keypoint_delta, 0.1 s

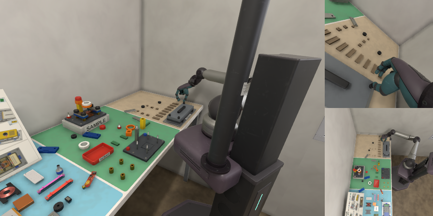R 165 423 1120, 0 100 0, -88 0 48, 24, tips 15 28 124, 24 67 125, 7 66 126, -10 41 65, -22 39 58. Base. Camera 487, 3 41 91, 100 -6 0

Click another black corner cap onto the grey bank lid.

R501515499504499497496499501t500499501i500500500m500501500r500500500l500500501 B500500500
